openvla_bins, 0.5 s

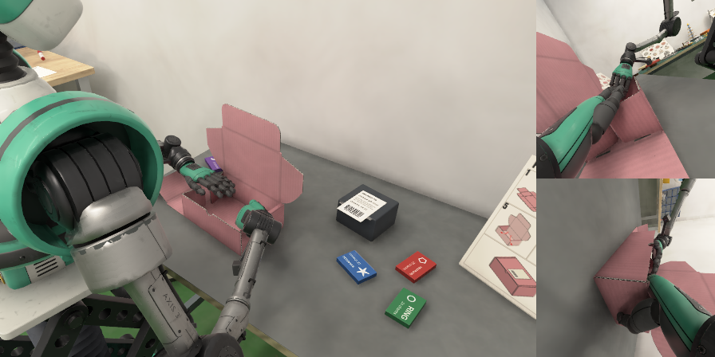R -12 133 1040, 45 30 84, -76 -37 53, 12, tips 14 33 124, 21 60 125, 5 59 124, -12 59 121, -27 58 109. L -175 80 1152, 31 95 7, -67 17 73, 28, tips 51 -105 74, 26 -143 97, 4 -153 102, -18 -145 98, -40 -122 85. Base. Camera 1510, 0 -83 -56

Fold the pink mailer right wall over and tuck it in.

128 127 128 128 128 128 26 128 127 127 128 127 128 128 127 128 128 128 128 128 127 128 128 128 128 128 128 128 76 130 129 128 128 128 128 128 128 128 128 128 128 128 128 128 128 128 128
